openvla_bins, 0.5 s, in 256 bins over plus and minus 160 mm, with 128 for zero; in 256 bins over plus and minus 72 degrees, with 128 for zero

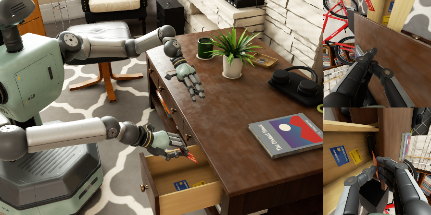R 73 160 1216, 79 32 51, 54 -77 -34, 0, tips 0 -10 144, 23 5 147, 0 6 147, -23 6 147. L 146 -50 1403, 42 88 -20, -29 34 89, 0, tips 0 -25 136, 23 -9 155, 0 -32 156, -23 -9 156. Camera 1055, -3 -81 -59

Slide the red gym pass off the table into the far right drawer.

155 168 144 120 113 151 0 128 128 128 128 128 128 128 128 128 128 128 128 128 128 128 128 128 128 0 128 128 128 128 128 128 128 128 127 128 128 128
